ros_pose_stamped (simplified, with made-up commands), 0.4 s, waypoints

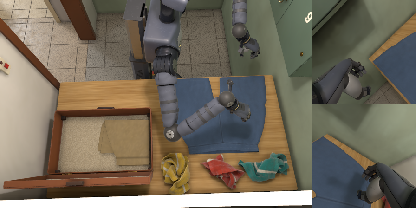R 473 -353 181, 0 0 -100, 100 0 0, 38, tips 15 20 124, 21 74 125, 4 73 125, -12 74 122, -27 77 109. L 524 9 171, 0 0 -100, -100 0 0, 38, tips 15 -20 124, 21 -73 125, 4 -73 125, -12 -74 122, -27 -77 109. Base. Camera 131 -814 1402, -7 35 -94, 99 14 -2
right_pose: {position: {x: 0.4733, y: -0.3529, z: 0.1811}, orientation: {x: 0.708, y: 0.706, z: -0.001, w: 0.000}}
right_gripper: {position: 0.0384}
right_thumb: {thumb_x: 0.0146, thumb_y: 0.0202, thumb_z: 0.1242}
right_index: {index_x: 0.0209, index_y: 0.0738, index_z: 0.1251}
right_middle: {middle_x: 0.0041, middle_y: 0.0734, middle_z: 0.1249}
right_ring: {ring_x: -0.0124, ring_y: 0.0740, ring_z: 0.1218}
right_little: {little_x: -0.0274, little_y: 0.0765, little_z: 0.1093}
left_pose: {position: {x: 0.5236, y: 0.0088, z: 0.1715}, orientation: {x: 0.707, y: -0.707, z: 0.000, w: 0.001}}
left_gripper: {position: 0.0379}
left_thumb: {thumb_x: 0.0147, thumb_y: -0.0205, thumb_z: 0.1242}
left_index: {index_x: 0.0209, index_y: -0.0734, index_z: 0.1251}
left_middle: {middle_x: 0.0041, middle_y: -0.0732, middle_z: 0.1249}
left_ring: {ring_x: -0.0124, ring_y: -0.0739, ring_z: 0.1217}
left_little: {little_x: -0.0273, little_y: -0.0765, little_z: 0.1093}
base: {forward: 0.0000, left: 0.0000, turn_left: 0.000}

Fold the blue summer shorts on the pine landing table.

right_pose: {position: {x: 0.5167, y: -0.3917, z: 0.1533}, orientation: {x: 0.709, y: 0.706, z: -0.001, w: 0.000}}
right_gripper: {position: 0.0185}
right_thumb: {thumb_x: 0.0157, thumb_y: 0.0390, thumb_z: 0.1212}
right_index: {index_x: 0.0209, index_y: 0.0636, index_z: 0.1240}
right_middle: {middle_x: 0.0041, middle_y: 0.0673, middle_z: 0.1248}
right_ring: {ring_x: -0.0124, ring_y: 0.0700, ring_z: 0.1218}
right_little: {little_x: -0.0274, little_y: 0.0714, little_z: 0.1093}
left_pose: {position: {x: 0.5630, y: -0.0066, z: 0.1448}, orientation: {x: 0.707, y: -0.707, z: 0.000, w: 0.000}}
left_gripper: {position: 0.0268}
left_thumb: {thumb_x: 0.0146, thumb_y: -0.0248, thumb_z: 0.1242}
left_index: {index_x: 0.0210, index_y: -0.0700, index_z: 0.1250}
left_middle: {middle_x: 0.0041, middle_y: -0.0699, middle_z: 0.1248}
left_ring: {ring_x: -0.0124, ring_y: -0.0698, ring_z: 0.1217}
left_little: {little_x: -0.0274, little_y: -0.0714, little_z: 0.1093}
